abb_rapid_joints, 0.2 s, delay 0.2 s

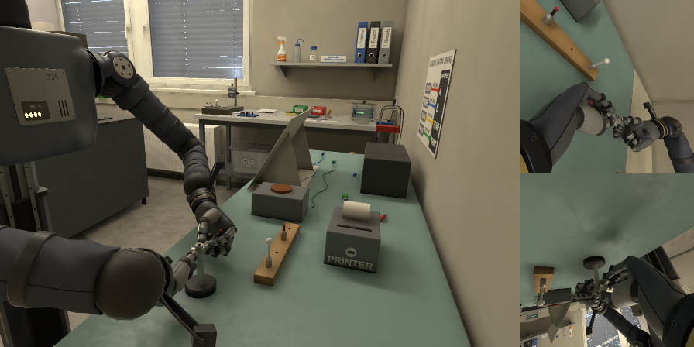R joints 63 30 -80 62 132 -82 119, 532 -45 930, -12 99 -1, -55 -8 -83, 7, tips 15 35 124, 25 58 125, 6 56 125, -9 40 58, -22 41 53. L joints 22 39 -54 108 14 -19 144, 523 21 929, 24 -97 0, -82 -20 53, 4, tips 15 -37 124, 23 -55 125, 6 -57 125, -10 -43 56, -22 -42 50. Torso joints 735. Camera 853 -439 1244, -41 86 -29, 90 44 2
T_ROB_R: MoveAbsJ [63.5,30.0,-79.6,61.5,131.7,-81.6,119.3], vmax, fine, tool0;
T_ROB_R: g_MoveTo 6.9;
T_ROB_R: Set_thumb [14.7,35.3,124.4];
T_ROB_R: Set_index [24.6,58.1,125.3];
T_ROB_R: Set_middle [5.6,56.4,124.6];
T_ROB_R: Set_ring [-9.5,39.7,58.3];
T_ROB_R: Set_little [-21.6,40.6,52.9];
T_ROB_L: MoveAbsJ [22.1,39.4,-54.0,107.7,14.4,-18.9,144.2], vmax, fine, tool0;
T_ROB_L: g_MoveTo 3.9;
T_ROB_L: Set_thumb [15.0,-36.8,124.0];
T_ROB_L: Set_index [23.5,-54.6,125.3];
T_ROB_L: Set_middle [6.1,-56.7,125.3];
T_ROB_L: Set_ring [-9.9,-42.7,55.8];
T_ROB_L: Set_little [-21.9,-41.9,50.4];
Set_torso [735.2];

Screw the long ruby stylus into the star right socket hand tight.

T_ROB_R: MoveAbsJ [53.3,44.0,-73.8,89.0,113.5,-43.0,90.9], vmax, fine, tool0;
T_ROB_R: g_MoveTo 9.0;
T_ROB_R: Set_thumb [14.5,34.9,124.2];
T_ROB_R: Set_index [24.3,59.6,126.0];
T_ROB_R: Set_middle [5.7,58.9,124.5];
T_ROB_R: Set_ring [-9.5,39.6,58.4];
T_ROB_R: Set_little [-21.4,40.7,53.2];
T_ROB_L: MoveAbsJ [22.2,39.6,-54.0,107.6,14.5,-19.0,144.2], vmax, fine, tool0;
T_ROB_L: g_MoveTo 0.0;
T_ROB_L: Set_thumb [15.9,-49.9,119.9];
T_ROB_L: Set_index [21.8,-47.7,122.5];
T_ROB_L: Set_middle [5.8,-50.6,122.9];
T_ROB_L: Set_ring [-10.1,-43.0,55.7];
T_ROB_L: Set_little [-21.3,-41.1,51.0];
Set_torso [734.3];
